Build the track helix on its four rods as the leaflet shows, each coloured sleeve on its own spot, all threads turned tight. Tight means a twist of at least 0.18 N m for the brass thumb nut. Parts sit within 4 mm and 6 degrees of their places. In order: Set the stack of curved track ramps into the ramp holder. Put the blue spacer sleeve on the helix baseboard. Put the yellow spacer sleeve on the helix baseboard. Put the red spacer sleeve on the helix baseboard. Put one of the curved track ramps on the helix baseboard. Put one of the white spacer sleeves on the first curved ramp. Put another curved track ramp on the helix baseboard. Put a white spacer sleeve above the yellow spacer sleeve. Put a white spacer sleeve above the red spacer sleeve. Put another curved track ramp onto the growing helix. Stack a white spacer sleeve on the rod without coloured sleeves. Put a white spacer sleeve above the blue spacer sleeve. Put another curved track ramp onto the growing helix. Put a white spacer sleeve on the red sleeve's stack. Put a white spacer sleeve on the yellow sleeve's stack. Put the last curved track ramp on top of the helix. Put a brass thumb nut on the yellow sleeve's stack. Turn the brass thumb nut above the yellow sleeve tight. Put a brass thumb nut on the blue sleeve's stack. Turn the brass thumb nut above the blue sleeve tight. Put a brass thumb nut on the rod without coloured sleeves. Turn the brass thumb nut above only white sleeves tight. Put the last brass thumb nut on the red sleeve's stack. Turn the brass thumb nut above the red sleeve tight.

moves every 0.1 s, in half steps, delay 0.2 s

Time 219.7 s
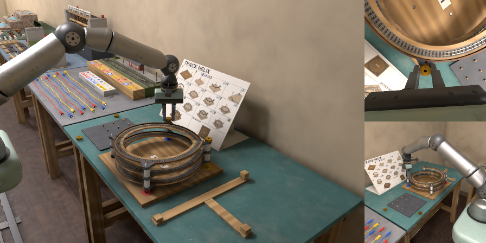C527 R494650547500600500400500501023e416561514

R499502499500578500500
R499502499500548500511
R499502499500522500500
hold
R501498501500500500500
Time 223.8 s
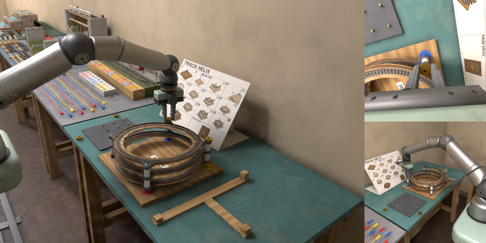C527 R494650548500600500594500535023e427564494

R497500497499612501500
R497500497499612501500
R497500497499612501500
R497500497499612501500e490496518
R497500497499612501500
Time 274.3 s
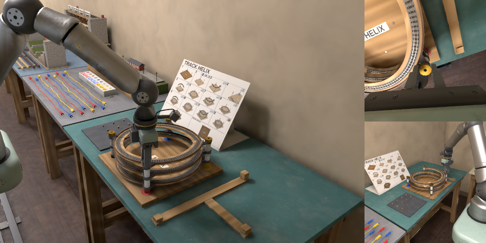C527 R481644460500600500524500403025e406536465

R501504501500610500500
R501502501500612500500
R500502500500612500500
R500502500500610500500
R500502500500610500500
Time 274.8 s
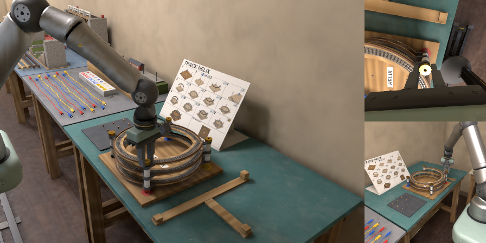C527 R481644460500600500421500438025e407536475

R500502500500610500500
R500502500500610500500
R500502500500610500500e505508528
R500502500500610500500
R500502500500610500500
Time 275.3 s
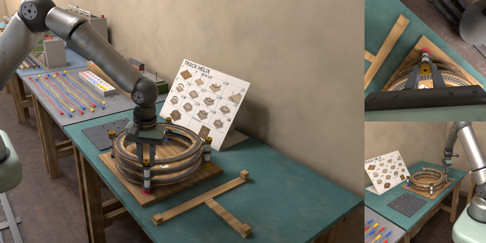C527 R481644460500600501407500537025e408538484

R500502500500604500500
R500502500500576500500
R500502500500544500510
R500502500500520500509
R500502500499498501500
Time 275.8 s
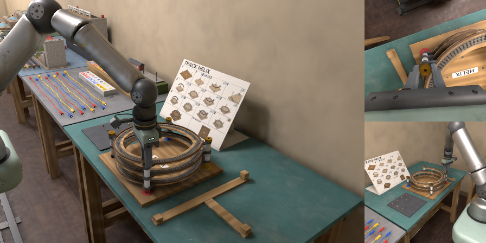C527 R481644460501600500468500595029e409541491

R500500500500454500500
R500500500500412500500
R500498500500394500500
R500498500500390500500
R500498500500390500500
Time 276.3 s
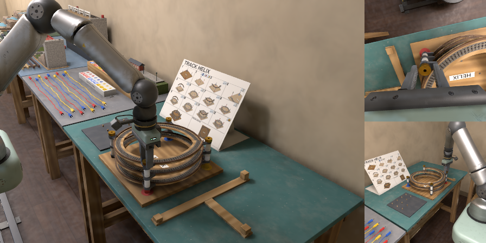C527 R481645460500600500442500582034e408540488

R500500500500392500500
R500500500501392501500
R499500499501392501500
R500500500500390500500
R500500500500390500500
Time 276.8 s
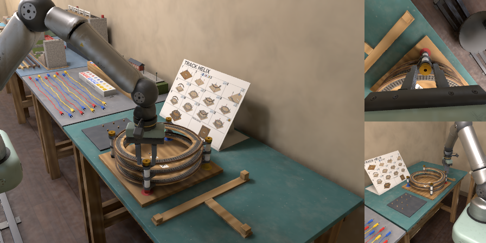C527 R481644460500600500400500491034e407537479

R500500500500392500500
R500500500500392500500
R500500500500392500500
R501500499500392500500
R500500500500390500500
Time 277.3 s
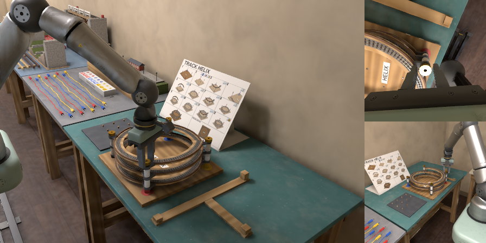C527 R481644460500600500458500409034e406536471

R500500500500390500500
R500500500500392500500e499502462
R500500500500392500500
R500500500500392500500
R500500500500392500500
